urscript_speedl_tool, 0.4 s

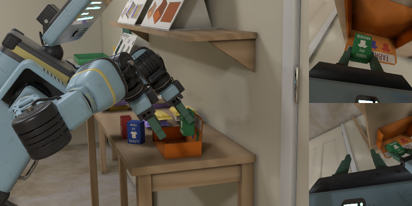R 0 332 1311, 47 84 27, -18 -21 96, 60. L 90 348 1508, 57 82 10, -18 1 98, 49. Base. Camera 461, -1 20 98, 100 3 0

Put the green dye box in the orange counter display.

speedl(in_tool([0.000, 0.000, 0.000, 0.00, 0.00, 0.00]), a=5) # right
rq_move(116) # right
speedl(in_tool([0.045, 0.001, 0.066, 0.00, 0.00, 0.00]), a=5) # left
rq_move(152) # left
set_base([0.000, 0.000, 0.000])
